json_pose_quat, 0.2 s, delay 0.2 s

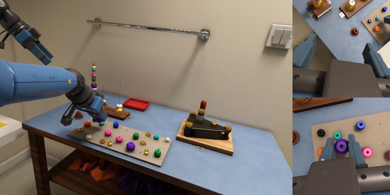R 443 -157 66, 64 4 -77, 6 -100 0, 28. L 464 120 239, 45 -45 -77, -70 -71 0, 94. Camera -67 -547 399, 86 35 -36, 41 -91 10
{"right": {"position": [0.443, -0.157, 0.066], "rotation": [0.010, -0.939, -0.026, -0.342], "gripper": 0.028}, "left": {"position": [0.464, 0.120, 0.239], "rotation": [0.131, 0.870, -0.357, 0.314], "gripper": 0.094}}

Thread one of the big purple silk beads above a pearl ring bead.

{"right": {"position": [0.508, -0.154, 0.143], "rotation": [0.010, -0.939, -0.025, -0.342], "gripper": 0.000}}
